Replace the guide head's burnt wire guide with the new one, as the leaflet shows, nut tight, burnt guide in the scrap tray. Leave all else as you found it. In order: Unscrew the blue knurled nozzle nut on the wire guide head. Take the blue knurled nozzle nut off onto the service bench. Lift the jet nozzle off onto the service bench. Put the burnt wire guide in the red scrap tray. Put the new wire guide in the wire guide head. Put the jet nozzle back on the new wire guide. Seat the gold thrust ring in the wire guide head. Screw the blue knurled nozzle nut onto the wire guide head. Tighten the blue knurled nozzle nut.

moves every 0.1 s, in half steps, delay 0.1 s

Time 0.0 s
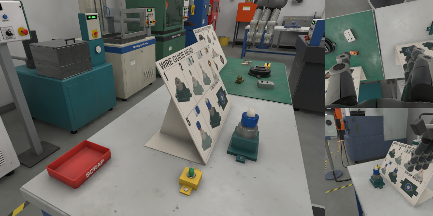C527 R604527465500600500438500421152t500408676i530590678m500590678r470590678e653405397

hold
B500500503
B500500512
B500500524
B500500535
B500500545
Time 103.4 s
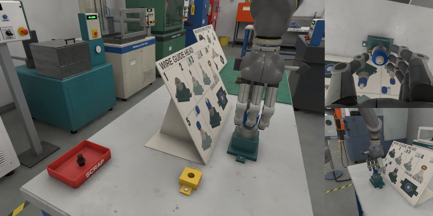C527 R563566374500600500473500404053t500461676i530536678m500537678r470537678e600412342

R497500501500440500500t500500499i500501500m500501500r500501500
R501500503500482500500t500501498i500503499m500499498r500504499
Rt500506497i500501499m500495498r500501499
R500500500t500511496i500496498m500492498r500496498
Ri500496499
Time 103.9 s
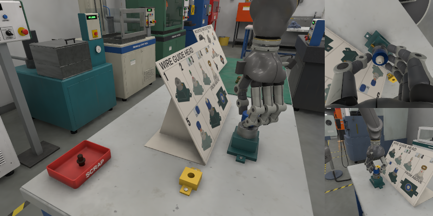C527 R562566374500600500521500402042t500469674i530530677m500534678r470531677e602412345

R500500500500508500500t500511497i500494499m500489498r500494499
R503500499500546500500t500510498e490498485
R503498499500588500500t500510498i500496500m500488498r500496500
R504500498500604500500t500510498i500497500m500487498r500497500
R502500497500608500500t500511497m500486497
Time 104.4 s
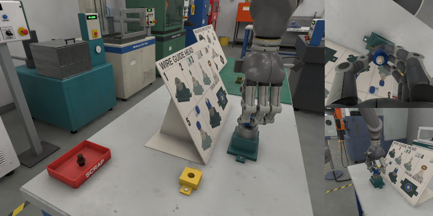C527 R562566375500600500486500401038t500472674i530523676m500534678r470524676e600412343

R502500497500608500500t500512497i500498500r500498500
R502500497500608500500i500498500m500486497r500498500
R500500496500608500500e474504466
R499500495500608500500
R499500495500608500500
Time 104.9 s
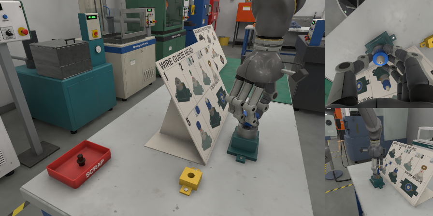C527 R563566374500600500407500462038t500473675i530520676m500534679r470521676e595412335

R498502496500608500500
R496502495500608500500
R496500495500608500500t500513496i500499500m500484497r500499500
R495500497501606498500
R494502499501608498500
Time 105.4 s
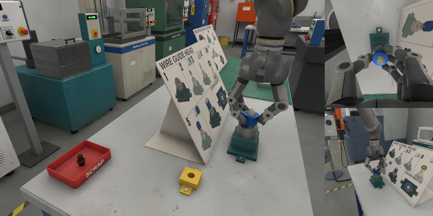C527 R564566373500600500421500561038t500473675i530520676m500534679r470520676e589414327

R494502499500608500500
R493502500500608500500e466522456
R495502501500608500500
R495500501502608501500
R496502502500608500500
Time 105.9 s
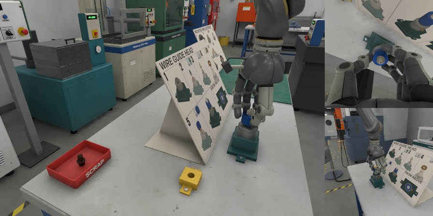C527 R563567373500600500512500599038t500473675i530519676m500534679r470520676e580419315

R495502504500608500500
R497502505500608500500
R498502503500606500500e457548451
R500502504500606500500
R500502504500608500500
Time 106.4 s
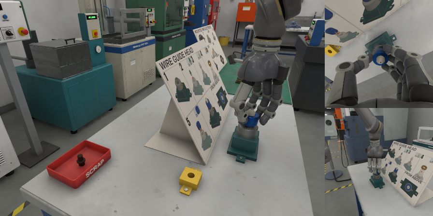C527 R562567373500600500592500540038t500473675i530519676m500534679r470520676e570429302

R502502504500608500500
R502502504500608500500
R503502502500608500500
R503502502500608500500
R504502500500608500500
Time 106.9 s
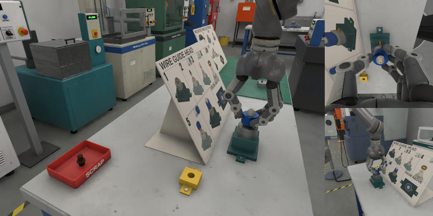C527 R561567374500600500580500441038t500473675i530519676m500534679r470520676e560445291

R504502500500608500500
R505502499500608500500
R504502498500600500500t500510497i500499500m500487497r500499500
R502502497500564500500t500503499i500499500m500496499
Rt500499500i500501500m500501500r500501500
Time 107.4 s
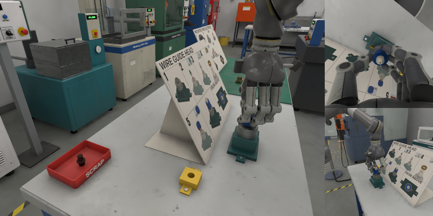C527 R562567375500600500492500400038t500473675i530519676m500534679r470519676e554461283

R501502498500500500500t500498500i500503500m500503500r500503500
R501502498500486500500t500498500i500505500m500504500r500505500
R498500499498448499500t500497500i500505500m500505500r500505500
R498500499498410499500t500490500i500514501m500506499r500513501
R497500501499394502500t500489500i500513502m500502499r500513502
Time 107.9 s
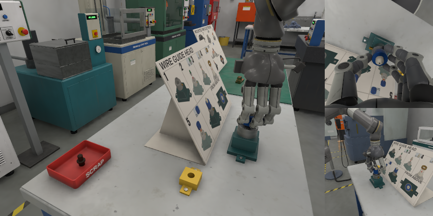C527 R562567374500600500500500400046t500469675i530523676m500538679r470523676e555460283

R498500499500392500500t500492500i500511501m500498499
R499498497500392500500t500497500i500506501r500506501
R497498498500392500500
R498500499500392500500
R499500497502392501500
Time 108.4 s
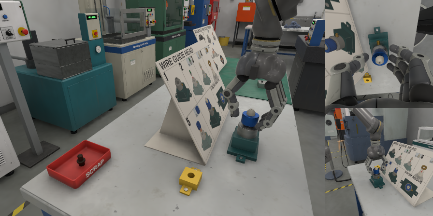C527 R562567374500600500586500449055t500460675i530537678m500538678r470537678e561443292

R500498496500394500500
R502498497500394500500
R499500497500394500500
R501500498500394500500
R502498497500392500500
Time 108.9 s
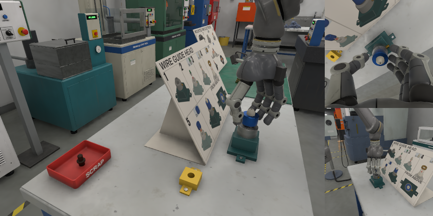C527 R562567373500600500588500548055t500460675i530537678m500538678r470537678e570429303

R504498498500392500500
R503500499500394500500
R503500499500394500500
R503500499500392500500
R504498500498394499500
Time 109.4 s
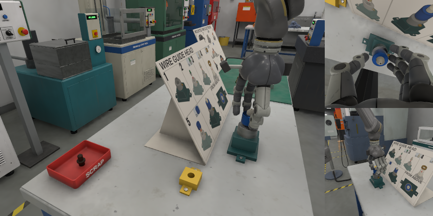C527 R562567373500600500504500600055t500460675i530537678m500538678r470537678e580419316

R503498502498394499500
R501500503500394500500
R501500503500394500500
R503500502500392500500
R501500503500392500500
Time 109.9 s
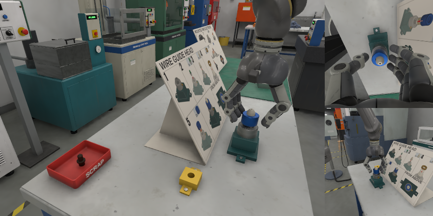C527 R563567373500600500416500554055t500460675i530537678m500538678r470537678e588414327

R501500503500394500500
R501500503500394500500
R501500503498394499500e518498525
R498498503498394499500
R496500502500394500500
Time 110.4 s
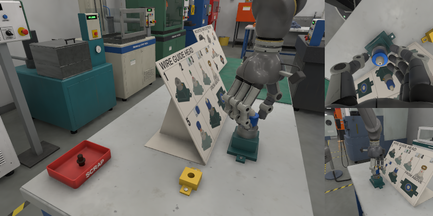C527 R563567374500600500411500455055t500460675i530537678m500538678r470537678e595412336

R499500502500394500500
R500500500500394500500t500503500i500496500m500496500r500496500
R497500501500394500500t500511500i500488500m500488500r500489500
R496500500500400500500i500488500m500488500r500489500
R497500501500438500500t500511500i500495500m500499500r500495500
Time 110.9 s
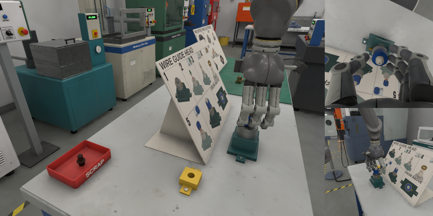C527 R563567374500600500493500400048t500463675i530533678m500534678r470533678e600412343

Rt500504500i500496500m500501499r500496500
Rt500501500i500499500m500495499r500499500
Rt500505498i500496499m500490498r500497499
R503500499500508500500t500511496i500494498m500487497r500495498
R503500499500546500500t500513496i500493498m500487497r500494498
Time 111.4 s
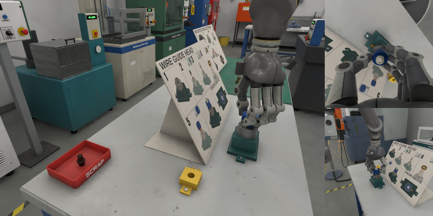C527 R562567374500600500521500402040t500470676i530525678m500534679r470526678e602412345

R504500500500588500500t500513496m500486497r500494499
R504500498500606500500i500497499
R505500496500610500500i500498500m500485497
R505500496500610500500t500513496i500498500e476500467
R503500495500610500500r500499500
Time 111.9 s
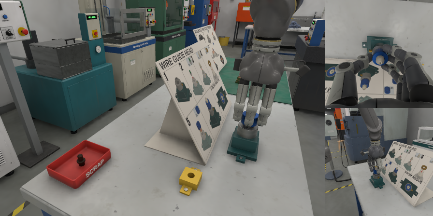C527 R563567375500600500448500415038t500472675i530518676m500533679r470519676e598412341

R501500494500610500500
R501500494500610500500
R500500493500610500500
R497500493500610500500t500513496i500498499m500484496
R497500493500608500500
